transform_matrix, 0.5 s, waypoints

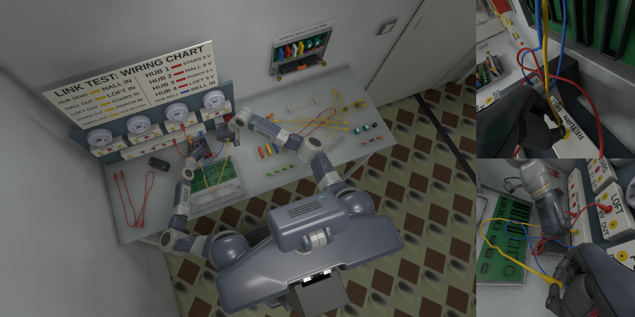R 595 66 163, -8 -16 -98, 41 89 -18, 0, tips 18 35 107, 19 55 109, 7 45 63, -10 43 56, -22 41 51. L 675 241 87, 92 17 -34, -8 96 27, 0, tips 16 -37 124, 17 -54 125, 6 -45 63, -10 -42 57, -22 -41 52. Base. Camera 11 177 1474, 35 -9 -93, -32 -95 -3
right matrix: -0.907 0.414 -0.079 0.595 0.422 0.893 -0.158 0.066 0.004 -0.177 -0.984 0.163; gripper: 0.000; thumb: 0.018 0.035 0.107; index: 0.019 0.055 0.109; middle: 0.007 0.045 0.063; ring: -0.010 0.043 0.056; little: -0.022 0.041 0.051
left matrix: -0.372 -0.079 0.925 0.675 0.226 0.959 0.173 0.241 -0.900 0.273 -0.339 0.087; gripper: 0.000; thumb: 0.016 -0.037 0.124; index: 0.017 -0.054 0.125; middle: 0.006 -0.045 0.063; ring: -0.010 -0.042 0.057; little: -0.022 -0.041 0.052
base: 0.000 0.000 0.000

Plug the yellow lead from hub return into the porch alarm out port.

right matrix: -0.907 0.414 -0.079 0.595 0.421 0.893 -0.159 0.066 0.005 -0.177 -0.984 0.163; thumb: 0.019 0.048 0.100; index: 0.022 0.041 0.099; middle: 0.007 0.045 0.062; ring: -0.010 0.043 0.055; little: -0.021 0.041 0.051
left matrix: -0.369 -0.077 0.926 0.681 0.227 0.959 0.170 0.240 -0.901 0.273 -0.336 0.087; thumb: 0.016 -0.044 0.122; index: 0.018 -0.045 0.123; middle: 0.006 -0.045 0.064; ring: -0.011 -0.042 0.057; little: -0.021 -0.040 0.052
